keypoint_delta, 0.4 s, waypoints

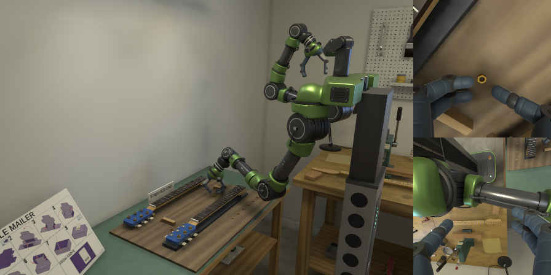R 557 125 1699, 12 98 -13, -81 17 55, 90, tips 0 -54 146, 12 53 147, -12 53 147. L 45 784 1654, -7 100 -1, -99 -7 -10, 24, tips 0 21 129, 12 -19 130, -12 -20 130. Base. Camera 1672, 0 27 96, 100 -1 0

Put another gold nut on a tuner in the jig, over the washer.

R500500500504499498496501503t500500500i500500500m500500500 L501519501504501500495500499t500499500i500500500m500500500 B500500500
